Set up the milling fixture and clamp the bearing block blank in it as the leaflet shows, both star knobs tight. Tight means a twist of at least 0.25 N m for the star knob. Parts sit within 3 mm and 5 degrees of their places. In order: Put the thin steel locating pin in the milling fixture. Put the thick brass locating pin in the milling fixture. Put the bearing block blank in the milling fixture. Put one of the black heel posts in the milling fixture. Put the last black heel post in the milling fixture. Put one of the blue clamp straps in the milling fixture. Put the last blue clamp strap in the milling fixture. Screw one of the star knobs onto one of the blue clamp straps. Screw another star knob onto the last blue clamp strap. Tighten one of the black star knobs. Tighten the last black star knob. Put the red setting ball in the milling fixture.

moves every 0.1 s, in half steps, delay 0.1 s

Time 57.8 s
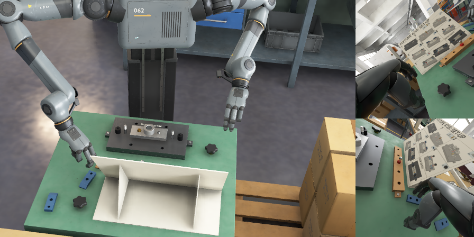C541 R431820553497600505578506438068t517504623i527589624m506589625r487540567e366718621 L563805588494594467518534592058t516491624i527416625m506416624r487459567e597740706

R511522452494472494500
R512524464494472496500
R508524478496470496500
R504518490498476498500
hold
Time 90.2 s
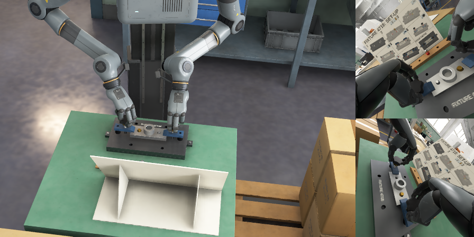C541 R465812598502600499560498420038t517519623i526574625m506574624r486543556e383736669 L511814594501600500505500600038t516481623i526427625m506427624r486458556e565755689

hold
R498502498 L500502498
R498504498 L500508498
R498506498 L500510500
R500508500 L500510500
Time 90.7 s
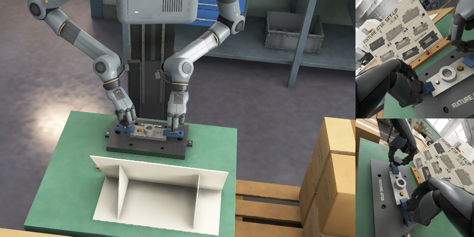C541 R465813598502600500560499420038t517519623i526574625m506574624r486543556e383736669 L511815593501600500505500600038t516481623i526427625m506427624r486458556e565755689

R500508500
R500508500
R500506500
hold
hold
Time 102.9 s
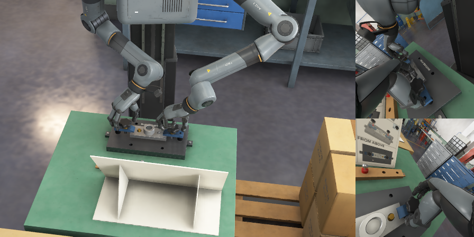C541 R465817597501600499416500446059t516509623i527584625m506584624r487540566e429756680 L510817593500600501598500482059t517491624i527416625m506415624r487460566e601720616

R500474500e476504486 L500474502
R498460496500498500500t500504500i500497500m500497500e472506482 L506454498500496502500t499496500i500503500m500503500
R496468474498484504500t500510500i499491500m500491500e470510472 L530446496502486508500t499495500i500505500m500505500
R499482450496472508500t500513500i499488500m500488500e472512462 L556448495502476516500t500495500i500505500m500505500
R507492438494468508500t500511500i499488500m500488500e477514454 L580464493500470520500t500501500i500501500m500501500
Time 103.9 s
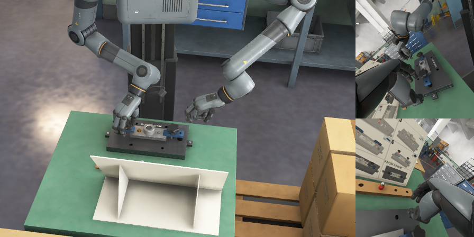C541 R468810579494599491441489420022t518529622i525568624m506568624r487540566e418760663 L536803591480598498597520514043t517483623i526423625m506423624r487459566e616701638

R539506448490466504500t500498500i500501500m500501500r500499500 L574494495496470518500i500499500m500499500
R539508450490466504500t500507499i500496499m500496499r500500499e487504448 L554494497496472518500
R537512450490466502500t500493502i500504501m500503501r500500501 L528496498496484510500
R535516450490466502500 L508500498
R529522452490466502500
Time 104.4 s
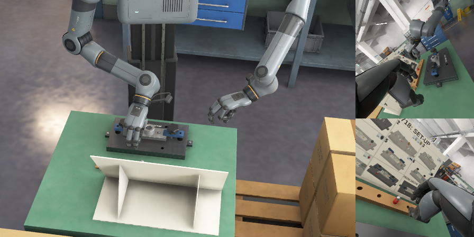C541 R478812564494598480469479407019t517530622i525566624m506566624r487540566e415762650 L553801589468594487587535535045t517484623i526423625m506423625r487460567e619699653

R522528458490468500500
R514532474492474500500
R506536490494482500500
R500538500496492498500
R498536500
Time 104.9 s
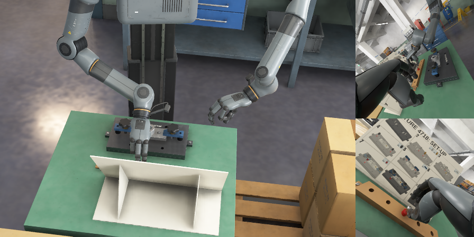C541 R484819555499596471494471404027t517525624i525569625m506569624r487540567e412761641 L552801589468594487587535535045t517484623i526423625m506423625r487460567e619699653

R500522500 L500500500
hold
hold
hold
Rt500505500i500496500m500497500
Rt500506500i500495500m500495500
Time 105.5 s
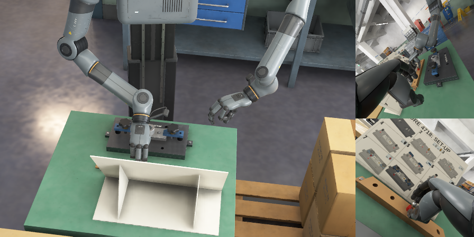C541 R484824555500596470494470405027t517525624i525569625m506569624r487540567e413761641 L552801589468594487587535535045t517484623i526423625m506423625r487460567e618699653

Ri499495500
Rt500505500i499495500m500495500
Rt499505500i499495500m500495500
Ri499494500m500495500
Rt500505500i499494500m500495500
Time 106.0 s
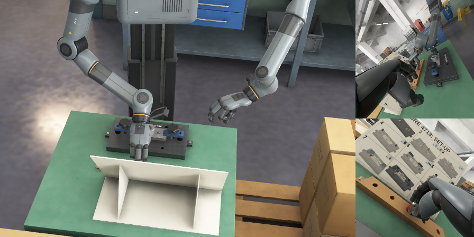C541 R484824555500596470494470405012t517533624i525561625m506562624r487540567e413761641 L552801589468594487587535535045t517484623i526423625m506423625r487460567e618699653

Rt500502500i500498500m500499500
Rt501506498i500498499m500499499r500500499
Rt501510497i500497498m500497498r500500497
Rt501511496i500495498m500495498
Rm500495498r500500497
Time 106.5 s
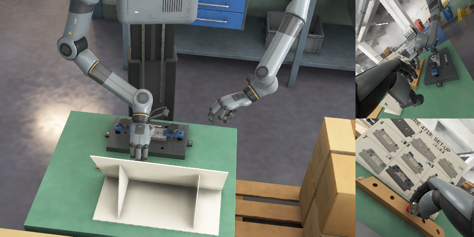C541 R484824555500596470494470405007t517535624i525559625m506560625r487540566e413761641 L552801589468594487587535535045t517484623i526423625m506423625r487460567e618699653

Rt501510497i500494498m500494498r500500497
Rr500500497
Rr500500497
R500494500
R500472500r500501497e490496498
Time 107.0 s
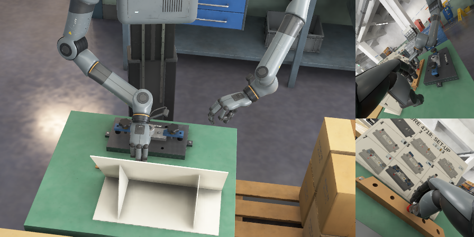C541 R484824555500596470494470405006t517536623i524558624m506559625r487540561e413761641 L552801589468594487587535535045t517484623i526423625m506423625r487460567e618699653

R500448504500498500500e482494502
R506432520500490500500e470490510
R512430538500480500500r500501498
R521442564498474500500 L500498502500498500500
R529458582498474500500
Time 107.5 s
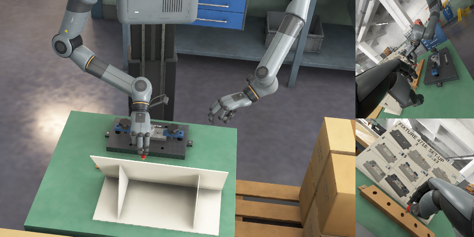C541 R485811559502595470501470405005t517536623i524558624m506559625r487541557e407759642 L552801589468594487587535535045t517484623i526423625m506423625r487460567e618699653

R533474592498474502500
R535486594498472502500e474484524
R533496594498472500500e474484520
R533506594500474500500e480486520
R533514594500472500500
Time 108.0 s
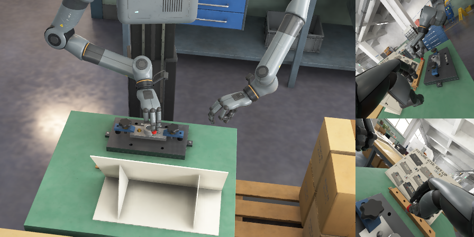C541 R494804583509595469525468409005t517536623i524558624m506559625r487542556e399755650 L553801589468594487587535535045t517484623i526423625m506423625r487460567e619699653

R533522594498472500500
R531536588498472500500
R527548576500472500500
R517554550500472500500
R508548526500476500500
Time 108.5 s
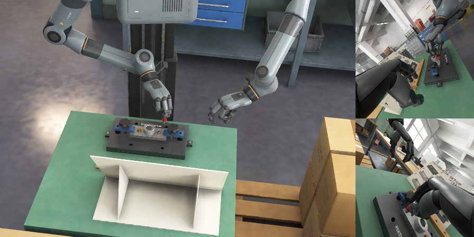C541 R503812607516594471548467418005t517536623i524558624m506559625r487542556e397753654 L553801589468594487587535535045t517484623i526423625m506423625r487460567e618699653

R502530508500486500500e494500476
hold
L500500500
hold
hold
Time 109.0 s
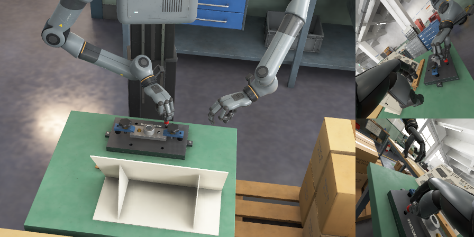C541 R504819610519594473557467425005t517536623i524558624m506559625r487542556e396753650 L552801589468594487587535535045t517484623i526423625m506423625r487460567e618699653

R498502500
R498504500
R498506500
R500504500
R500504500
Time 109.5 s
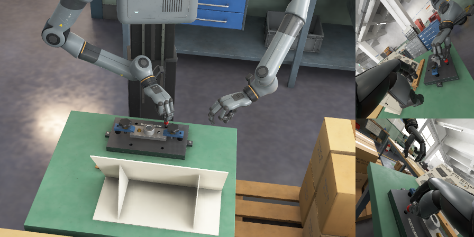C541 R504820610519594473556467424005t517536623i524558624m506559625r487542556e397753650 L552801589468594487587535535045t517484623i526423625m506423625r487460567e618699653

R500504500
R500506500
R500506500
R500508500
R500510500
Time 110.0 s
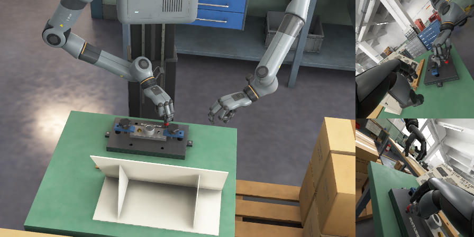C541 R504821610519594473556467424005t517536623i524558624m506559625r487542556e397754650 L552801589468594487587535535045t517484623i526423625m506423625r487460567e618699653

R500512500m500494497r500501500
R500510500
R500506500
hold
hold
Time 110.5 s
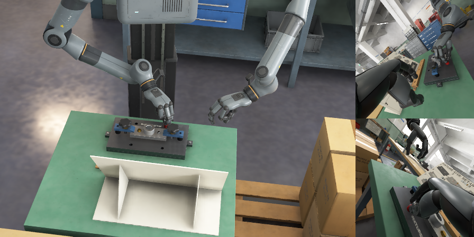C541 R504824610519594473556467424005t517536623i524557624m506559624r486543556e398754650 L552801589468594487587535535045t517484623i526423625m506423625r487460567e618699653

Ri500496499
Rt500504499i500498500m500497499
Rt500499500i500501500m500501500
hold
Rt500498500i500502500m500502500
Rt500498500i500502500m500502500
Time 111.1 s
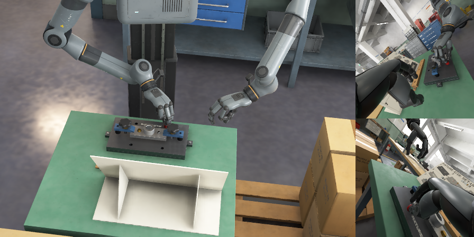C541 R504824610519594473556467424008t517535624i525559625m506560624r486543556e398754650 L552801589468594487587535535045t517484623i526423625m506423625r487460567e618699653

Rt500497500i500504500m500503500
Rt500491500i501509500m500509500r500498504
Rm500507500r500499505
Rr500499505
Rr500499506
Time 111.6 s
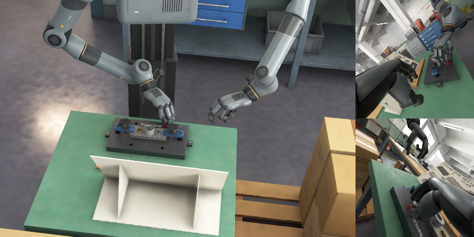C541 R504824610519594473556467424025t516526624i525568625m506569625r487542560e398754650 L552801589468594487587535535045t517484623i526423625m506423625r487460567e618699653

hold
Rr500499504
hold
R500498500
R500484500
R498462500t500499500i500501500
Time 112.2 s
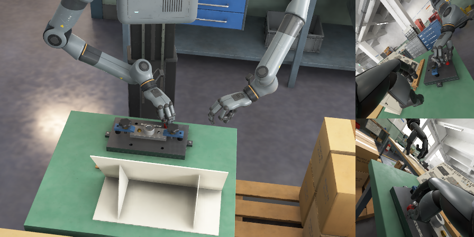C541 R504823610519594473556467424027t516525623i525569625m506569625r487540566e398754650 L552801589468594487587535535045t517484623i526423625m506423625r487460567e618699653

R482444500t500494500i501506500m500506500
R456434495t500491500i501509500m500509500
R430440491498502498500m500507500e430444495
R410454487496502498500e422428489
R400466485496502498500e422418487
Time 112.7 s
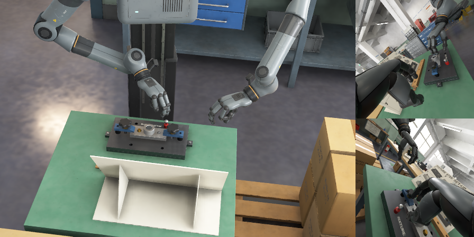C541 R496809610519594472556466424042t516518624i526577625m506577625r487540566e387746651 L553801589468594487587535535045t517484623i526423625m506423625r487460567e618699653

R398472485498504496500
R396474487
R396476487500504498500
R396478485500504500500
R396480485500504500500
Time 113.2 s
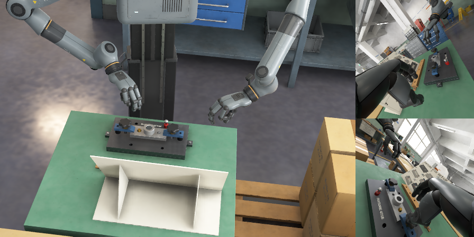C541 R469801606521593470553464423045t516516623i526578625m506577625r487540566e369721647 L552801589468594487587535535045t517484623i526423625m506423625r487460567e618699653

R396478485502504500500
R396476485502504500500
R408478487502504500500
R426480489502504500500
R452486493500504500500
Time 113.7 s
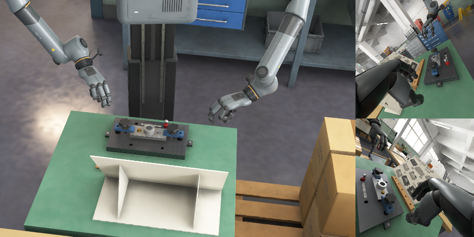C541 R442795602520594471551465421045t516516623i526578625m506577625r487540566e363692640 L552801589468594487587535535045t517484623i526423625m506423625r487460567e618699653

hold
R496500500
hold
hold
hold
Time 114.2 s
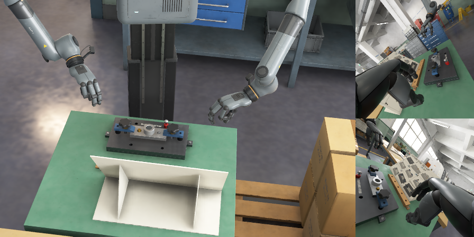C541 R436793601519594471549465420045t516516623i526578625m506577625r487540566e363685638 L552801589468594487587535535045t517484623i526423625m506423625r487460567e618699653

hold
hold
hold
hold
hold
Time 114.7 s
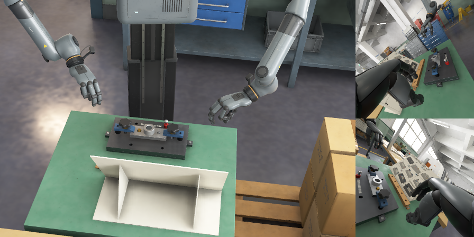C541 R436793601519594471549465420045t516516623i526578625m506577625r487540566e363685638 L552801589468594487587535535045t517484623i526423625m506423625r487460567e618699653

done
